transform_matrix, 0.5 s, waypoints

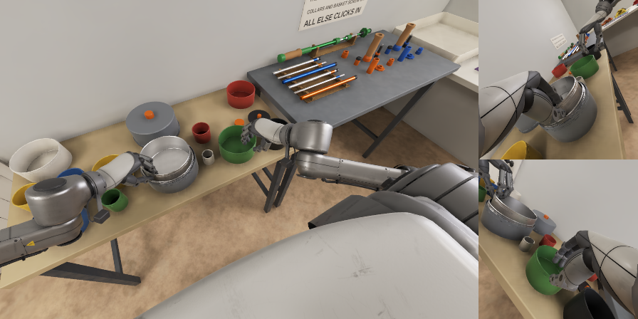R 476 -273 96, 34 15 -93, 86 36 37, 24, tips 15 30 134, 25 71 135, 7 70 135, -11 71 131. L 519 58 93, 18 -34 -92, -50 78 -38, 0, tips 17 -42 134, 25 -57 136, 6 -55 133, -12 -58 131. Base. Camera 117 -35 622, 50 -27 -82, -47 -88 0
right matrix: -0.390 0.857 0.337 0.476 0.921 0.361 0.148 -0.273 0.005 0.368 -0.930 0.096; gripper: 0.024; thumb: 0.015 0.030 0.134; index: 0.025 0.071 0.135; middle: 0.007 0.070 0.135; ring: -0.011 0.071 0.131
left matrix: -0.848 -0.499 0.178 0.519 -0.528 0.777 -0.342 0.058 0.033 -0.384 -0.923 0.093; gripper: 0.000; thumb: 0.017 -0.042 0.134; index: 0.025 -0.057 0.136; middle: 0.006 -0.055 0.133; ring: -0.012 -0.058 0.131
base: 0.000 0.000 0.000

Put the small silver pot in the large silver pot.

right matrix: -0.390 0.857 0.338 0.476 0.921 0.361 0.148 -0.273 0.005 0.369 -0.930 0.096
left matrix: -0.848 -0.498 0.179 0.518 -0.528 0.776 -0.345 0.056 0.033 -0.388 -0.921 0.093; thumb: 0.017 -0.044 0.133; index: 0.024 -0.056 0.135
